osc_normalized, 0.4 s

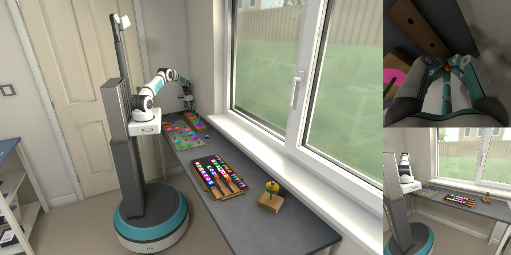R 427 640 43, 11 7 -99, 96 25 12, 18, tips 0 -16 146, 17 -6 146, 10 14 147, -10 13 146, -15 -6 146. Base. Camera 274 -1388 776, 7 90 -42, 99 -10 -6

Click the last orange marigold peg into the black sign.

[0.002, -0.009, 0.214, 0.000, 0.000, 0.000, 0.97, 0.000, 0.000, 0.000, 0.005, 0.001, 0.006, 0.006, 0.001, 0.006, 0.000, 0.000, 0.000, 0.000, 0.001, 0.006, 0.000, 0.000, 0.000]
